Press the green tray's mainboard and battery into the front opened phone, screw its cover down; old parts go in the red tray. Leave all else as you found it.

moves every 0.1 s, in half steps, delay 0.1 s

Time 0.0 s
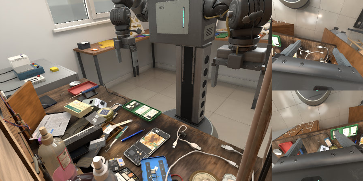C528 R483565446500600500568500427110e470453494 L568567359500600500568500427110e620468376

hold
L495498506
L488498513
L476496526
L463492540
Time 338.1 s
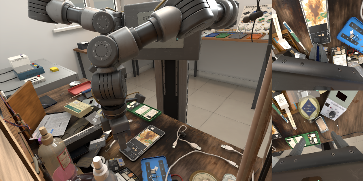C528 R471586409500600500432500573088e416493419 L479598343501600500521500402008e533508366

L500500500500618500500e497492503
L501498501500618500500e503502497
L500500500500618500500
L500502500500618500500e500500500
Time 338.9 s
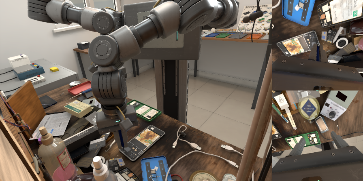C528 R471586409500600500432500573088e416493419 L479598343501600500401500489008e533505366

L500498500500618500500e501502499
L501500501500620500500e503504497
L500500500500618500500e501500499
L500500500500618500500e500498500
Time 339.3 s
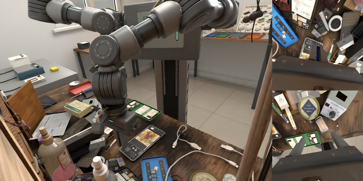C528 R471586409500600500432500573088e416493419 L479598343500600499427501568008e533505366

L500500500500618500500e500498500
L500500500500618500500e500500500
L500498500500618500500e503502497
L500498500500620500500e503502497
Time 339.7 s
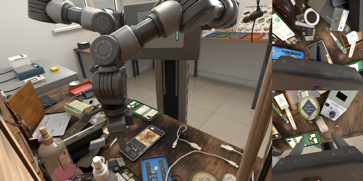C528 R471586409500600500432500573088e416493419 L479598343500600499501501600008e533505366

L500500500500618500500e501502499
L500502500501610499500e499502501
L500502500501572499500
L500504500500530500500
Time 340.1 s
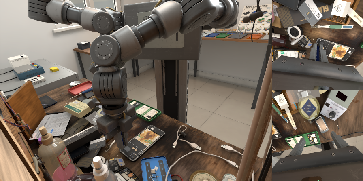C528 R471586409500600500432500573088e416493419 L479598343500600500574500567008e534505366

L500504500
hold
hold
L500504500500492500500
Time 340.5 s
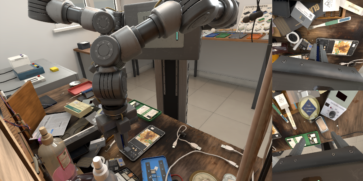C528 R471586409500600500432500573088e416493419 L479598343500600500583501556008e533505366

L500506500500484500500
L500506500500478500500
L500506500500468500500
L500506500501434501500
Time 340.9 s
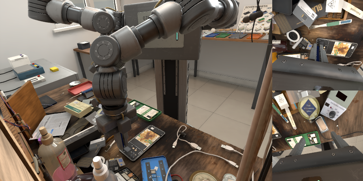C528 R471586409500600500432500573088e416493419 L479598343500600500577501564008e533506366

L500506500501398501500
L500506500500378500500
L500508500500374500500
L500508500500372500500e501520496
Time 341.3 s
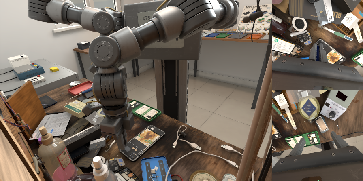C528 R471586409500600500432500573088e416493419 L479598343499600500526500596008e534510365

L500506500500372500500e501504499
L500506500500372500500e499500501
L500508500500374500500e499502501
L500506500500372500500e497506500
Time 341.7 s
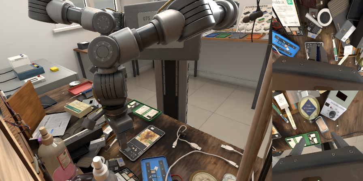C528 R471586409500600500432500573088e416493419 L479598343500600499432500574008e534511365

L500506500500374500500e497506500
L500508500500374500500e497504500
L500506500500372500500e497502503
L500506500501372499500e496504502
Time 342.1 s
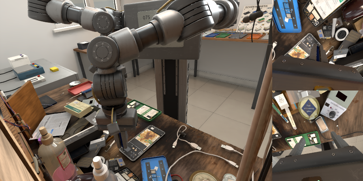C528 R471586409500600500432500573088e416493418 L479598343500600499400500506008e534512365

L500506500501374499500e497506500
L500506500500374500500e499502501
L500508500500374500500e501500499
L500508500500374500500e501502499
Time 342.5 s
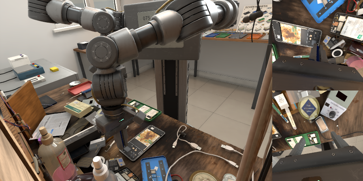C528 R471586409500600500432500573088e416493419 L479598343501600500433500426008e533512365

L501508499501372501500e503508497
L501506501500372500500e501504499
L501508501500372500500e501502499
L501508501501374499500e500510497
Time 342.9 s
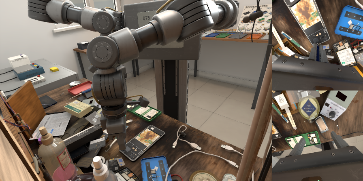C528 R471586409500600500432500573088e416492419 L479598343500600500517500401008e533512365

L500508500503380500500e501510496
L501508501503422500500e500504500
L501508501500468500500e503506497
Le501506499
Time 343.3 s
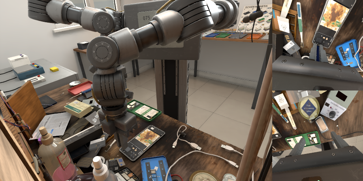C528 R471586409500600500432500573088e416493419 L479598343500600500580500440008e534512365

hold
hold
L501502501
L501498501501508499500
